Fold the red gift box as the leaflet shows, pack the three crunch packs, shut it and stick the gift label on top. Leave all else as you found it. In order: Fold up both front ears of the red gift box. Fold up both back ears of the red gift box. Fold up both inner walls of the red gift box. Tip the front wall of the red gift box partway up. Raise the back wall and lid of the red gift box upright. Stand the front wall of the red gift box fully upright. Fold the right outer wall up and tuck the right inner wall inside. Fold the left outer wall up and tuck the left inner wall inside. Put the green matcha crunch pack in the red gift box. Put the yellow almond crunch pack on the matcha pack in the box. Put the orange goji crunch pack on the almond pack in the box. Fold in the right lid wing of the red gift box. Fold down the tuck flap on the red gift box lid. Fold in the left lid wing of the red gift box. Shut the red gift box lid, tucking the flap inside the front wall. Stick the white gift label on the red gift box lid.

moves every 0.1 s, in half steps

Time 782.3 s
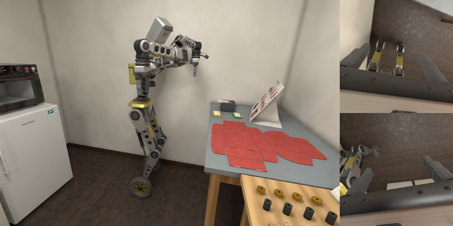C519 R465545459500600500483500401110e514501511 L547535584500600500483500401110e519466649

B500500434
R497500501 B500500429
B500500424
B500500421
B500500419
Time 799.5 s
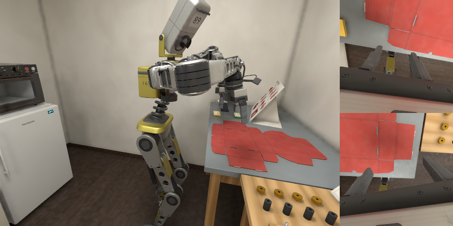C519 R569561413521598494502493400110e513514359 L580576502499600494475494403060e575492572

R479480529512510515500e505448510
R479482525510512514500e502450511
R480482520509514513500e500454512
R482482517509514513500e496458509
R484482514508514510500e494462510
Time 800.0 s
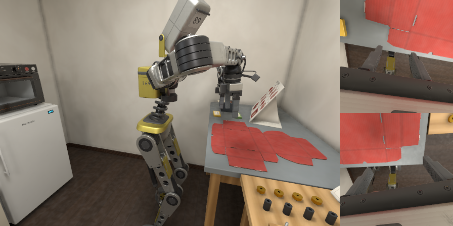C519 R563556418509600501490502401110e513501362 L580576502499600494475494403060e575492572

R485482512506514509500e494466510
R486484510505512508500e495468511
R489486510506512506500e493474507
R490488508506512506500e493478507
R491490506504510505500e492482505
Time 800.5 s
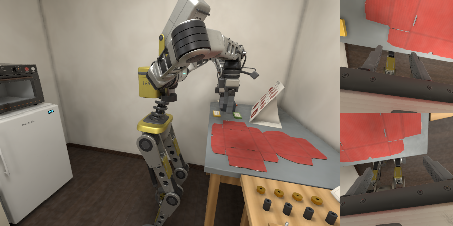C519 R560552421503600505478506403110e511493364 L580576502499600494475494403060e575492572

R495490504502506504500e496484507
R496494502501504503500e497486505
R497496501
R499498502500502500500
hold
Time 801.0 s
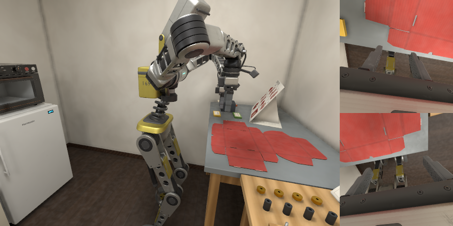C519 R559551422502600506475506403110e510490365 L580576502499600494475494403060e575492572

hold
R498534499500500500492 L500522500e510520499
R498566499500500500483 L500542500e518542502
R500580500 L500552500e520550499
R500580500500500500492 L500552500e517548499
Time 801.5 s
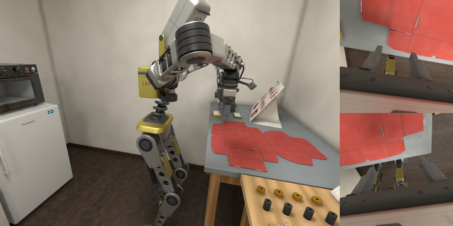C519 R559564422501600506475506403085e513494364 L580584502498600494475494403060e578499572

R500580500 L500552500
R500580500500500500492 L500550500
R498578499 L500550500e513536491
R498578499501500498491 L500550500e511544498
R500578500e521546497 L500548500e508540495
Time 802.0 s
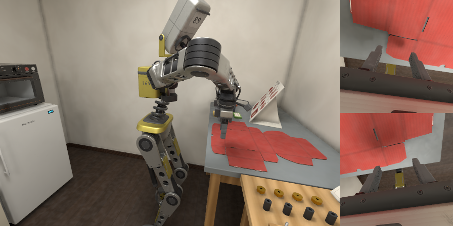C519 R559586421502600506475506403068e519502364 L580598502498600494475494403060e581510570

R500578500500500500492e519554496 L500542500
R500578500e518554497 L498530499
R500576500e514556497 L500520500
R498556499 L500514500
R500534500 L500512500
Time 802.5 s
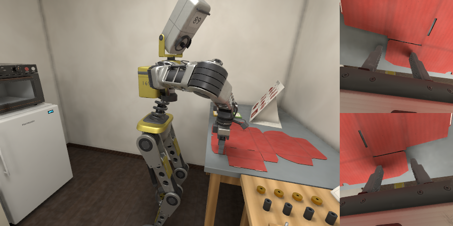C519 R559604421501600506475506403060e523516364 L580605502499600494475494403060e583515569

R500520500 L500512500
R500516500 L500510500e500516504
R501510498 L500506500
hold
hold
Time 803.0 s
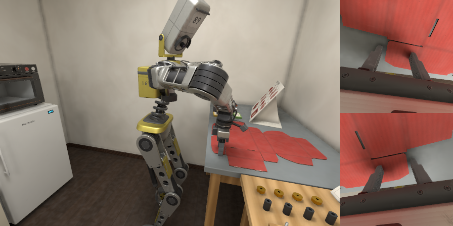C519 R559606421501600505475506403060e524518364 L580606502499600494475494403060e583517569

R503502514 L494504487
R505502525 L490502475
R505500522 L492500476
R504498512506500499500 L497498486
R504490512512500496500 L497488486489502502500
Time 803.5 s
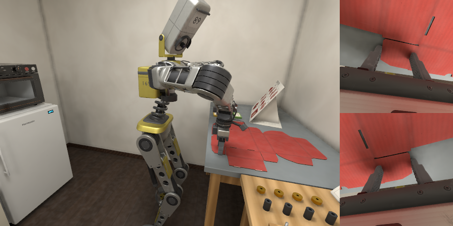C519 R559606424501600505474505403062e527518366 L579606500499600496475496403062e584517566

R504478512518500495500 L497478486481502504500
R505466515523498494500 L495468485474500507500
R504462519527498491493 L495462482471500508493
R505462522527500491500 L495462478474500507500
R506464528523500494489 L492464471475502505492
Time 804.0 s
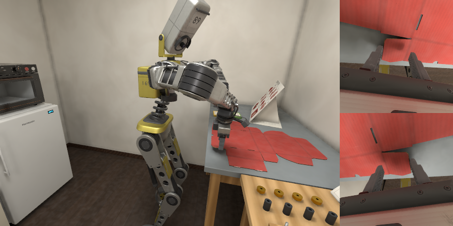C519 R560597424506598520475521406053e517517360 L579597500495598480476479405053e579516576

R509470534519498496500 L491470466481502504500
R511478543517498496492 L488476459485500505492
R511484545 L487484454488500504500
R513494551511498498493 L486496451489502502493
R513504554511498498500e534502517 L486504448488502504500
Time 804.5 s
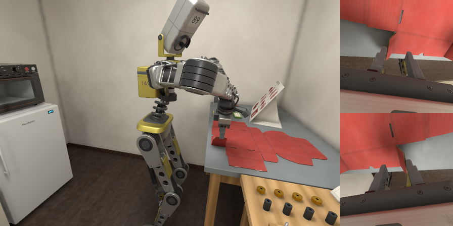C519 R562588432507597525476526406041e518514361 L577588492495597474475474407041e579513575

R513514554513500499493e532504516 L486514448490500505494e521508468
R513526551516500498500 L486524451488500507500e519512467
R511534545514500500496 L489534455487500506496
R508544539512500500500 L490544460488500504500
R511542538511500498496 L491544463489500502496
